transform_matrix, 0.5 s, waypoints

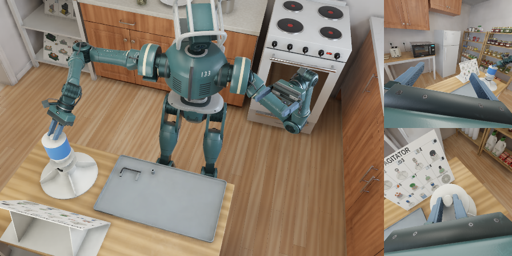R 474 -523 302, 60 -30 -74, -44 -90 0, 24. L 375 329 578, 78 -62 -7, -62 -76 -17, 110. Base. Camera 1240 172 1394, -65 -9 -76, -18 98 4
right matrix: 0.662 -0.443 0.604 0.474 -0.325 -0.896 -0.302 -0.523 0.675 0.003 -0.738 0.302; gripper: 0.024
left matrix: -0.052 -0.623 0.781 0.375 -0.176 -0.764 -0.621 0.329 0.983 -0.169 -0.070 0.578; gripper: 0.110
base: 0.000 0.000 0.000

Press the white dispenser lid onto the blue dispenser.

right matrix: 0.663 -0.443 0.603 0.474 -0.324 -0.896 -0.302 -0.522 0.675 0.005 -0.738 0.289; gripper: 0.015
left matrix: -0.052 -0.623 0.781 0.376 -0.176 -0.764 -0.621 0.329 0.983 -0.169 -0.070 0.578
